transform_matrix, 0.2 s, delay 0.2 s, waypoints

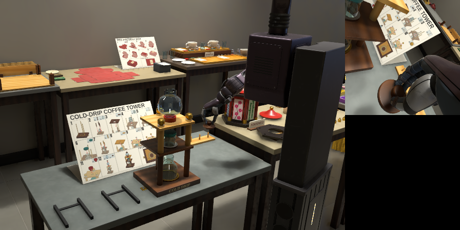R 386 -140 222, 0 -1 -100, 94 35 0, 15, tips 13 24 104, 20 52 106, 5 51 105, -8 35 48, -18 35 43. Base. Camera -463 1128 777, 61 -72 -33, -76 -65 3
matrix: -0.351 0.936 0.003 0.386 0.936 0.351 -0.007 -0.140 -0.008 0.001 -1.000 0.222; gripper: 0.015; thumb: 0.013 0.024 0.104; index: 0.020 0.052 0.106; middle: 0.005 0.051 0.105; ring: -0.008 0.035 0.048; little: -0.018 0.035 0.043
base: 0.000 0.000 0.000

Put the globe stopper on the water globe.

matrix: -0.770 0.638 -0.001 0.399 0.638 0.770 -0.005 -0.046 -0.003 -0.005 -1.000 0.369; gripper: 0.001; thumb: 0.014 0.033 0.102; index: 0.019 0.046 0.104; middle: 0.005 0.047 0.104; ring: -0.009 0.036 0.047; little: -0.018 0.034 0.043
